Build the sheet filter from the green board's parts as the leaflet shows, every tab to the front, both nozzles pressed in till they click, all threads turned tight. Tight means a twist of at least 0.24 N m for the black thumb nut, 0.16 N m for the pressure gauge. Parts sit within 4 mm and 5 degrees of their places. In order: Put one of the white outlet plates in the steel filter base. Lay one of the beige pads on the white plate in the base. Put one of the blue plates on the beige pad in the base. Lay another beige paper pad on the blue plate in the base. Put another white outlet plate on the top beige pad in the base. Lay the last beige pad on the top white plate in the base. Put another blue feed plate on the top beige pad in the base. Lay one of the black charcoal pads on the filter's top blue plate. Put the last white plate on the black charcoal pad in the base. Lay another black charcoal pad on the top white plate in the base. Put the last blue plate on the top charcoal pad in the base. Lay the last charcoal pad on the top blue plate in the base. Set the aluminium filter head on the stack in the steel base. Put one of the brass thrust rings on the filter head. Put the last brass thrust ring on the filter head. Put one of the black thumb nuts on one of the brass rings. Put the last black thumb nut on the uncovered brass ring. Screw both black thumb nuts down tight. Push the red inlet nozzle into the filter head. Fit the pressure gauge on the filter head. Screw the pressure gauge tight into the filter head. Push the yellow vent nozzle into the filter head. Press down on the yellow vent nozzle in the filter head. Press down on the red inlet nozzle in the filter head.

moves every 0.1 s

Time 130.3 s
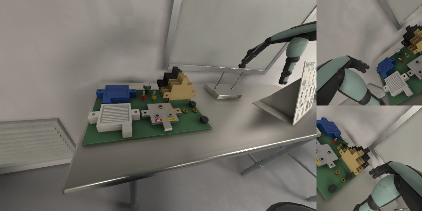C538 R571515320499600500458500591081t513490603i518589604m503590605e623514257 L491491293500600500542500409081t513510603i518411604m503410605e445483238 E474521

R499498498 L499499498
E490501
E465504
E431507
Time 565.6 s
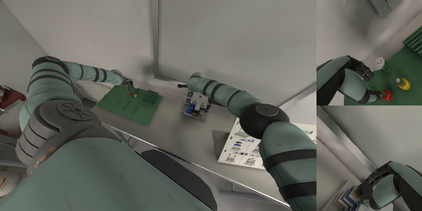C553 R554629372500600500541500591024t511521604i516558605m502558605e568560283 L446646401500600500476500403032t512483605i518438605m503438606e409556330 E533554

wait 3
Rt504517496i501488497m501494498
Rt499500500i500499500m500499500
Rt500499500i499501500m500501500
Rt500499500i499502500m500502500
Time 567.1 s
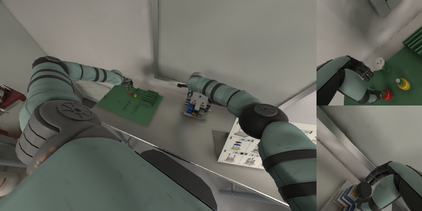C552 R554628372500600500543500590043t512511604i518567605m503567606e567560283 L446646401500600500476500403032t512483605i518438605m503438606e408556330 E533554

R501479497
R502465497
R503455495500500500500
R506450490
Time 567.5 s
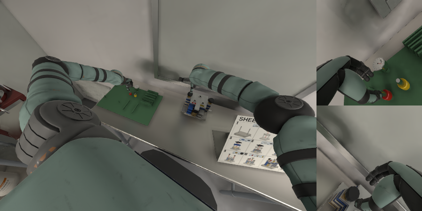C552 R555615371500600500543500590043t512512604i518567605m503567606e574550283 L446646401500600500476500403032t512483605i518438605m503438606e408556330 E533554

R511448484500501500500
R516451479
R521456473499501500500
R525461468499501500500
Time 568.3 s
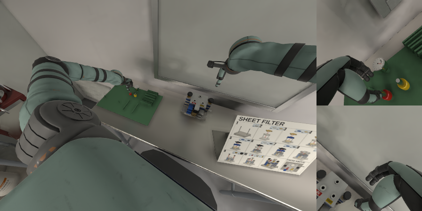C552 R574582348501600501546499589043t512512604i518567605m503567606e604523265 L446646401500600500476500403032t512483605i518438605m503438606e408556330 E533554

R534482458
R535486457498502500500
R535490457498502500500
R534492457499502500500
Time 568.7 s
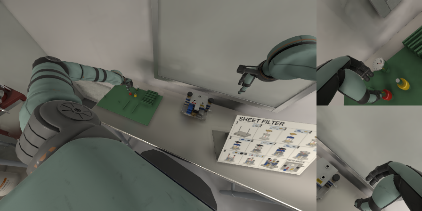C552 R588576330500600501548499588043t512512604i518567605m503567606e617518246 L446646401500600500476500403032t512483605i518438605m503438606e408556330 E533554

R534494456499502500500
R535497456499502500500
R535501457499502500500
R535504457499502500500
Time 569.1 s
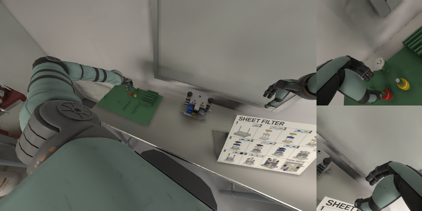C552 R603575312501600501551499586043t512512604i518567605m503567606e625518225 L445646402500600500476500403032t512483605i518438605m503438606e408556331 E533554

R535508457499502500500
R533514458499502501500
R526517467499502501500
R515516480
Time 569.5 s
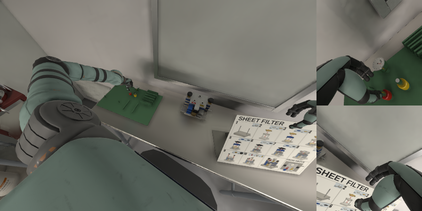C552 R616581295500600501553499585043t512512604i518567605m503567606e628522206 L445646402500600500476500403032t512483605i518438605m503438606e408556331 E533554

R507511491
hold
R500500499
hold
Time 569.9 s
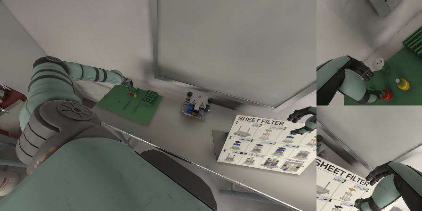C552 R618584293500600500553500585043t512512604i518567605m503567606e628523203 L446646402500600500476500403032t512483605i518438605m503438606e408556331 E533554

hold
hold
hold
R500500499
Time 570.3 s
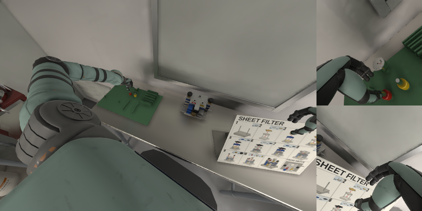C552 R618584293500600500553500585043t512512604i518567605m503567606e628523203 L445646402500600500476500403032t512483605i518438605m503438606e408556331 E533554

hold
hold
hold
hold
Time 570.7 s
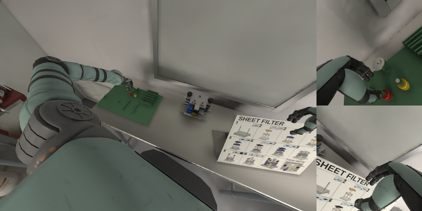C552 R618584293500600500553500585043t512512604i518567605m503567606e628524203 L446646402500600500476500403032t512483605i518438605m503438606e408556331 E533554

L496503496500499500500
L493508493
L495513494
L498516497
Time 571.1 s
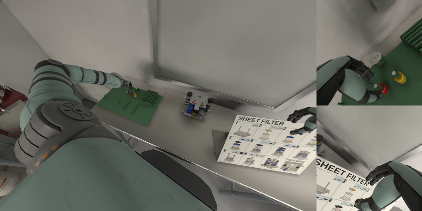C552 R618584293500600500553500585043t512512604i518567605m503567606e628524204 L444651400500600500477500403032t512483605i518438605m503438606e407558330 E533554

L500518499
L500517499
L500512499
L500506499
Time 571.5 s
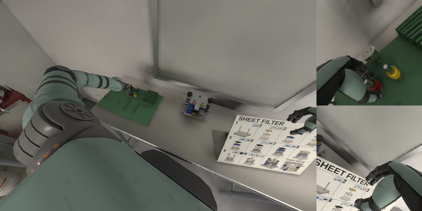C552 R618584293500600500553500585043t512512604i518567605m503567606e628524203 L444658400500600500477500403032t512483605i518438605m503438606e409564330 E533554

L500502499
hold
hold
Lt500497500i500502500m500504500
Lt500494500i500504500m500506500
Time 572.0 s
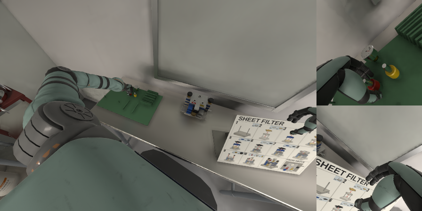C552 R618584293500600500553500585043t512512604i518567605m503567606e628524204 L444659400500600500477500403031t512483605i518439605m503439606e410565331 E533554

Li500504500
Lt500495500i500504500m500506500
Lt500495500i500504500m500506500
Lt500498500i500504500m500506500
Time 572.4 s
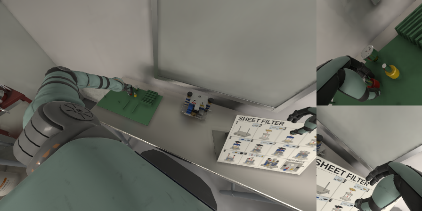C552 R618584293500600500553500585043t512512604i518567605m503567606e628524204 L444659400500600500477500403019t513477605i518444605m503446606e410565330 E533554

Lt500501499i500504500m500506499
Li500504500m500501499
Lt500501500i500504500
Li500504500
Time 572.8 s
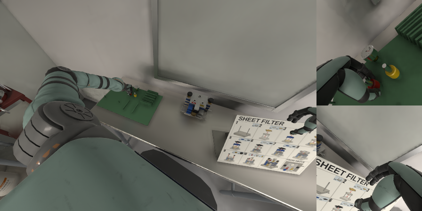C552 R618584293500600500553500585043t512512604i518567605m503567606e628524204 L444659400500600500477500403018t513479604i518448605m503449605e410565330 E533554

Li500501500
L500498498t501493498i500502499m500502499
Lt501489497i500505498m500503499
Lt501493499i500503499
